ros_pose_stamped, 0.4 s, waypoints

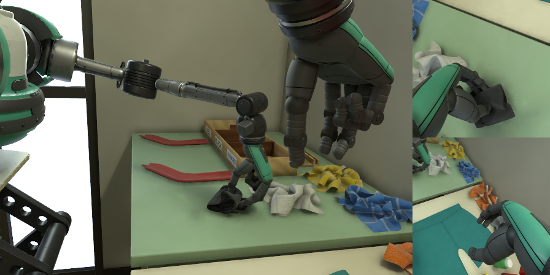R 504 -380 278, -1 1 -100, 89 45 0, 49, tips 15 15 125, 23 79 126, 6 79 126, -10 40 66, -22 39 59. L 556 6 39, -47 25 -85, -75 39 53, 20, tips 15 -29 124, 24 -64 126, 6 -64 125, -10 -41 64, -22 -40 58. Base. Camera 312 -685 377, 22 94 -26, 98 -21 4
right_pose: {position: {x: 0.5035, y: -0.3803, z: 0.2780}, orientation: {x: -0.526, y: -0.851, z: -0.002, w: 0.004}}
right_gripper: {position: 0.0493}
right_thumb: {thumb_x: 0.0151, thumb_y: 0.0148, thumb_z: 0.1247}
right_index: {index_x: 0.0233, index_y: 0.0789, index_z: 0.1255}
right_middle: {middle_x: 0.0062, middle_y: 0.0793, middle_z: 0.1255}
right_ring: {ring_x: -0.0101, ring_y: 0.0404, ring_z: 0.0658}
right_little: {little_x: -0.0217, little_y: 0.0389, little_z: 0.0594}
left_pose: {position: {x: 0.5557, y: 0.0061, z: 0.0391}, orientation: {x: 0.500, y: -0.821, z: -0.237, w: 0.141}}
left_gripper: {position: 0.0199}
left_thumb: {thumb_x: 0.0150, thumb_y: -0.0289, thumb_z: 0.1243}
left_index: {index_x: 0.0239, index_y: -0.0637, index_z: 0.1257}
left_middle: {middle_x: 0.0064, middle_y: -0.0640, middle_z: 0.1253}
left_ring: {ring_x: -0.0099, ring_y: -0.0408, ring_z: 0.0644}
left_little: {little_x: -0.0218, little_y: -0.0399, little_z: 0.0581}
base: {forward: 0.0000, left: 0.0000, turn_left: 0.000}

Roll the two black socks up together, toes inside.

right_pose: {position: {x: 0.5033, y: -0.3799, z: 0.2781}, orientation: {x: -0.526, y: -0.851, z: -0.001, w: 0.004}}
right_thumb: {thumb_x: 0.0153, thumb_y: 0.0145, thumb_z: 0.1247}
right_middle: {middle_x: 0.0062, middle_y: 0.0789, middle_z: 0.1255}
right_ring: {ring_x: -0.0102, ring_y: 0.0405, ring_z: 0.0655}
right_little: {little_x: -0.0213, little_y: 0.0383, little_z: 0.0587}
left_pose: {position: {x: 0.5573, y: 0.0047, z: 0.0398}, orientation: {x: 0.513, y: -0.843, z: -0.137, w: 0.084}}
left_gripper: {position: 0.0238}
left_thumb: {thumb_x: 0.0149, thumb_y: -0.0275, thumb_z: 0.1242}
left_index: {index_x: 0.0239, index_y: -0.0660, index_z: 0.1257}
left_middle: {middle_x: 0.0065, middle_y: -0.0659, middle_z: 0.1253}
left_ring: {ring_x: -0.0099, ring_y: -0.0408, ring_z: 0.0656}
left_little: {little_x: -0.0214, little_y: -0.0389, little_z: 0.0596}
base: {forward: 0.0001, left: 0.0000, turn_left: 0.000}
